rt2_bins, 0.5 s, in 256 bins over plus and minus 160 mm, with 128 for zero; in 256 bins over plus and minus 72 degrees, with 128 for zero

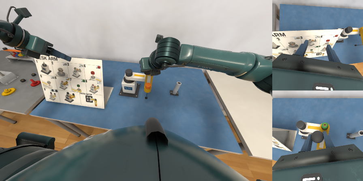R 495 14 245, 61 23 -75, 35 -94 -1, 37. L 433 405 315, 59 -17 -79, -27 -96 0, 61. Base. Head 9 49. Camera 106 12 527, 64 10 -76, 16 -99 0

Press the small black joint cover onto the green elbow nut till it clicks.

0 135 126 123 128 128 127 255 128 128 128 128 128 128 113 128 128 128 128 128
